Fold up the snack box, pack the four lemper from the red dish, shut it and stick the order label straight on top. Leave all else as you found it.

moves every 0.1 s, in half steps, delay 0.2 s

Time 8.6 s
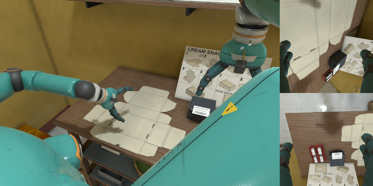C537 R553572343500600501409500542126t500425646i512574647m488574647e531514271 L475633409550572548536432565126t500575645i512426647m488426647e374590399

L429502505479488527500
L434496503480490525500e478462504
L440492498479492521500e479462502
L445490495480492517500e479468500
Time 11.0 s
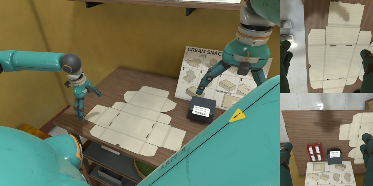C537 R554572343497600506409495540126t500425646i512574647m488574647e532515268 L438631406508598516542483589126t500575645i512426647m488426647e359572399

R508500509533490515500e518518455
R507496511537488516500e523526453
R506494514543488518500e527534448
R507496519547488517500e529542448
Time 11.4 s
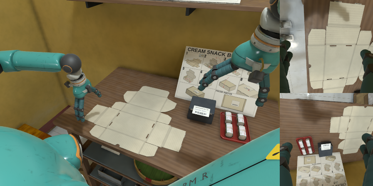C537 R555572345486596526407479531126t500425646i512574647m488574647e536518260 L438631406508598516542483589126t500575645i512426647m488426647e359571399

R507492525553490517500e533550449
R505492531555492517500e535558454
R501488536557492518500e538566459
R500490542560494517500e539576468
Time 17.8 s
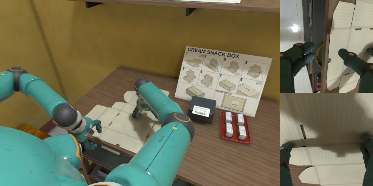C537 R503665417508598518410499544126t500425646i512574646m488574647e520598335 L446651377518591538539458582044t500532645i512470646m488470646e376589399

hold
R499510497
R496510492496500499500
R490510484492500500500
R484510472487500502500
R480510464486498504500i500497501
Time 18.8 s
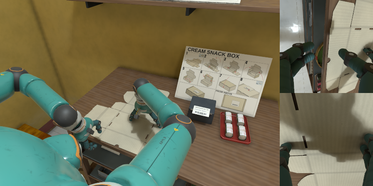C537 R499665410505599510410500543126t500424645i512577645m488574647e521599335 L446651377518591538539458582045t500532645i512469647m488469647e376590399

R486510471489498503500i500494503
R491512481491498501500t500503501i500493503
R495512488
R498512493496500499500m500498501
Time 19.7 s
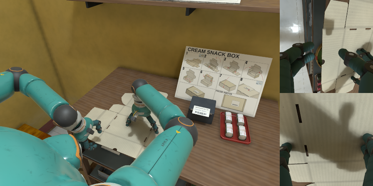C537 R495665403500600500410500543126t500424645i512575646m488575646e522600333 L446651377518591538539458582045t500532645i512469647m488469647e376590399

R484512464
R479512454m500498501
R478512449
R479512454
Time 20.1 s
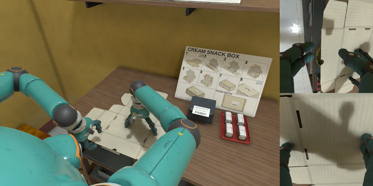C537 R493665399500600501410500543126t500425645i512573647m488574646e525601331 L446651377518591538539458582045t500532645i512469647m488469647e376589399

R484512464t500502501
R489512476i500496502
hold
R497512491
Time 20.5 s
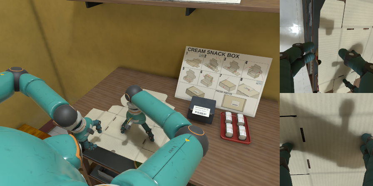C537 R489665391500600501410500543126t500425646i512573647m488574647e529603328 L446651377518591538539458582045t500532645i512469647m488469647e376590399

Ri500497501
hold
Rt500501501
R500508494 L502500501
R499500496 L505502506
R504490501i500498501 L506502508
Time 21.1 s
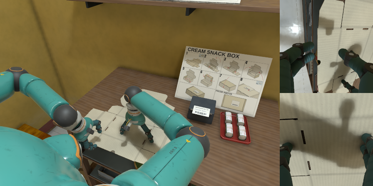C537 R489665390500600501410500543126t500425646i512573647m488574647e529603327 L446651377518591538539458582045t500532645i512469647m488469647e376589399

R511480518 L505502510
R520476538498500499500t500499499i500501500m500501500 L506500508501502498500
R526486552i500502499
R529502555498500499500i500502499 L500502500500500500500
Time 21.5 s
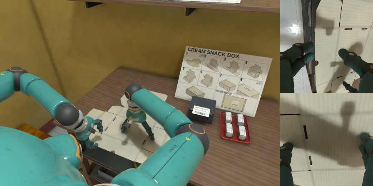C537 R491662392501600499410501543126t500426647i512571648m488573647e529602328 L447651378518591538539458582045t500532645i512469647m488469647e376589399

R521516540i500502499
R512522523
R504520508
R499514502
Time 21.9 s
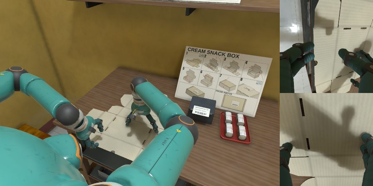C537 R496663402501600498410502543126t500425646i512573647m488574647e523599334 L448651379519591538540457581045t500532645i512469647m488469647e376589399

hold
hold
hold
R501506498
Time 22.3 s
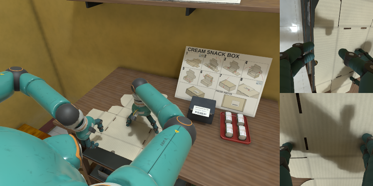C537 R496665403500600498410501543126t500425646i512574647m488574647e521599334 L448651378519590538540457581045t500532645i512469647m488469647e376589399

R501512498m500500499
R500516500m500499499
R500518500
R501520498
R501520498m500499501
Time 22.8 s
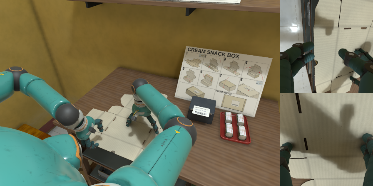C537 R496665403500600499410500543126t500425645i512574646m488575646e521600334 L448651378519590538540457581045t500532645i512469647m488469647e376589399

R501522498
hold
hold
Ri500500501 L501516504
L502532507
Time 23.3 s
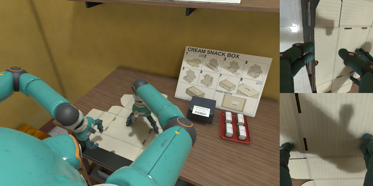C537 R496665403499600499410500543126t500424645i512574646m488575646e521600334 L447651378519591538540458581045t500532645i512469647m488469647e376589399

Rm500498502 L504552508
Rt500501501 L505562510
Ri500499500 L507554519
Rm500498501 L511534524
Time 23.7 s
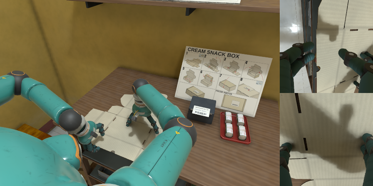C537 R496665403499600499410499543126t500424645i512574647m488575647e522600334 L448660379518591538540458581045t500532645i512469647m488469647e376593398

Rt500502501 L514510528
L514488529
Rm500498500 L512468529
L513454527
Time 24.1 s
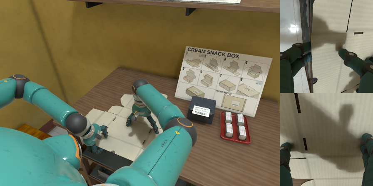C537 R496665403499600500410499543126t500424645i512574647m488574647e522600334 L450665384518591538540458581045t500532645i512469647m488469647e375597397

L516448530
L520450536i500504499m500504499
Rt500503501 L524458543i500505499m500505499
L526466552i500506499m500506499
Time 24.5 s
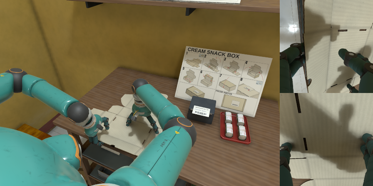C537 R496665403499600500410500543126t500424645i512574646m488574646e522600334 L452656389518591538540458581049t500532645i512465647m488465647e375591398

L528478557i500508499m500508499
L528490557
L525502554i500508500m500508500
R499524496m500497502 L522510549
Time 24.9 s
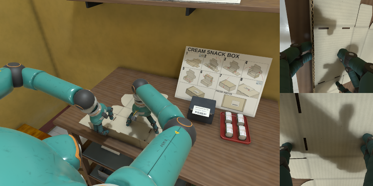C537 R496665403500600500410500543126t500425645i512575646m488575646e521600334 L457650398518591538540458581047t500532645i512467646m488467646e376585399

L519512539
Rm500496502 L514514529m500507499
L511514520
Ri500498501 L507512517i500504499m500505499
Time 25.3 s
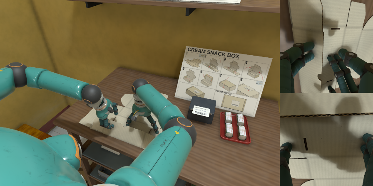C537 R496665403500600500410500543126t500425645i512575646m488575646e521600334 L461652406518591538540458582044t500532645i512470647m488470647e378585399

L507510517
Li500504499
hold
Li500504500
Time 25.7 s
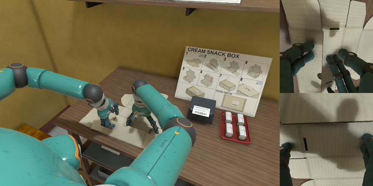C537 R496665403500600500410500544126t500425645i512574646m488575647e521600334 L462653407518591537540459582045t500532645i512469646m488469646e379586399

Rt500503501m500496501
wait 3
Ri500498501
Rm500495502 Lm500507500
Rt500504501
hold
hold
Rt500504502
Ri500497501 Lm500508500
R501526496
Rt500504502 Li500505500
hold
Rm500495503
Li500505500m500509500
Rt500504502
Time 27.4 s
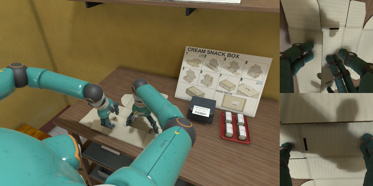C537 R496665403500600500410500544126t500425645i512574646m488574646e521600334 L462653407518591537541459582046t500532645i512469647m488468647e379586399

Rt500504502m500494502
Ri500497502 Li500505500
Lm500509499
R501526496
hold
Ri500497501
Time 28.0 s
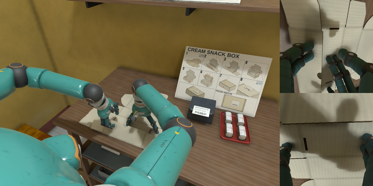C537 R496665403500600500410500543126t500425646i512574647m488574647e522600334 L462653407518591537541459582045t500532645i512469647m488469647e379586399

hold
hold
Rt500505502
hold
hold
Ri500497501 Li500504499m500509498
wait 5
Ri500497501 Li500503500m500509499
hold
Rt500505501
hold
hold
Rm500494502
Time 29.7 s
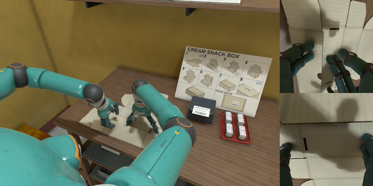C537 R496665403500600500410500544126t500425646i512574646m488574647e521600334 L462653408518591537541459582045t500532645i512470646m488469646e379586399

Rt500505502
hold
Li500502501
Lm500509500
Rt500505503
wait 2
Rt500506502m500494502
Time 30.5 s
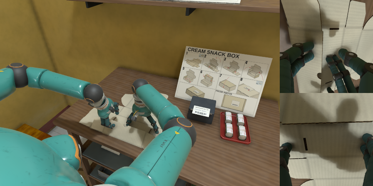C537 R496665403500600500410500544126t500425645i512574646m488574646e521600334 L462653408518591537541459582045t500532645i512469647m488469647e379586399

hold
Li500502500
Ri500496502 Lm500509499
Rm500493503
hold
hold
Lm500510498
Li500502499
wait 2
L506510514m500509499
L505510516505496497500i500501500
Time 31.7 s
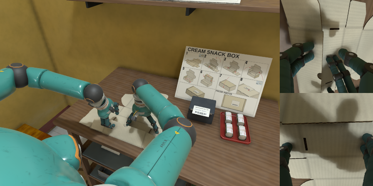C537 R496665403500600500410500544126t500425645i512574647m488574647e521600334 L462653408518591537541459582045t500532645i512469646m488469646e379586399

hold
L505510512505498497500m500510499
hold
hold
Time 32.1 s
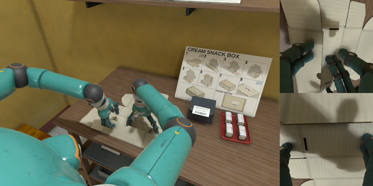C537 R496665403500600500410500544126t500425645i512574647m488574647e521600334 L462653408518591538540458582046t500532645i512469646m488468646e379586399

Ri500495502
Li500502501m500511499
hold
L503506509
Rm500492503 L499496502
L493482489m500510499
L484462470i500501500
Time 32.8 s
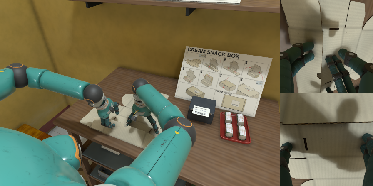C537 R496665403500600500410500544126t500425645i512574647m488574647e521600334 L462653408519591538540458581045t500532645i512470647m488470646e379586399

L473448452i500499500m500504500
L460454441497500497500m500500501
L445470441492502493500m500498501
L424494453485508487500m500493500
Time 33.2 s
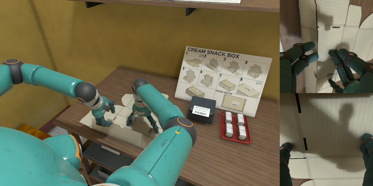C537 R496665403499600500410499544126t500425645i512574647m488574647e522600334 L458644400520590539539456581040t500532645i512470647m488478646e376582400

L410514468478510483500m500493500
L403526480473512479500m500494500
L407528488474512477500
L429522493479510481500m500498500
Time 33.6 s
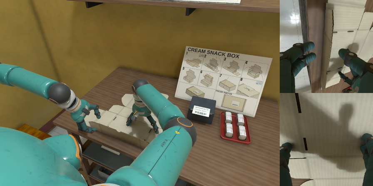C537 R496665403499600500410499544126t500425645i512574647m488574647e522600334 L441643390531591527539462584044t500532645i512470647m488472646e356580398

L453514496485508487500
L479508500
Rt500506503
hold
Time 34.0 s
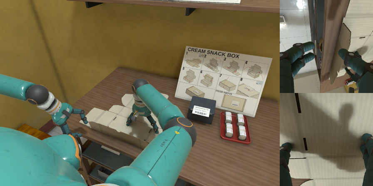C537 R496665403499600500410499544126t500425645i512574647m488574647e522600334 L428647388544589513540467585045t500532645i512470647m488469646e331577388

Ri500495501
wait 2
Rt500506502 L501502504
Ri500496502m500493502 L501504504
hold
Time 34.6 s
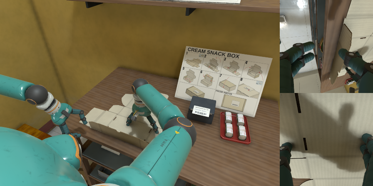C537 R496665403500600500410500544126t500425646i512573646m488574647e521600334 L428647388544589513541468585045t500532645i512470647m488469646e330576387

hold
Ri500496502
hold
Ri500496502m500493503 L501508503499500497500
L501518504499502496500
